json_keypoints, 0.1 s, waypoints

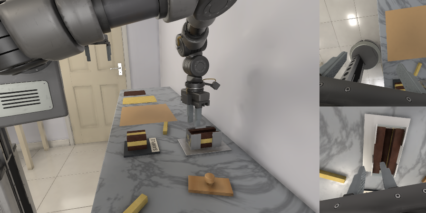R 546 -183 91, 0 0 -100, -2 -100 0, 32. L 324 344 323, 0 0 -100, 76 -65 0, 110. Base. Camera 138 -667 352, 45 84 -30, 87 -49 -3
{"right": {"points": [546.3, -183.2, 211.2, 546.6, -157.2, 91.2, 545.4, -209.6, 91.3]}, "left": {"points": [324.1, 343.9, 443.3, 373.3, 301.7, 323.2, 274.0, 385.6, 323.4]}, "base": [0.0, 0.0, 0.000]}

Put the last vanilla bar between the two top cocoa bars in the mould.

{"right": {"points": [539.4, -137.5, 211.3, 532.6, -112.1, 91.3, 545.0, -163.0, 91.3]}, "left": {"points": [323.5, 343.1, 443.9, 373.1, 301.3, 323.8, 273.1, 384.2, 324.0]}, "base": [0.3, 0.0, 0.001]}
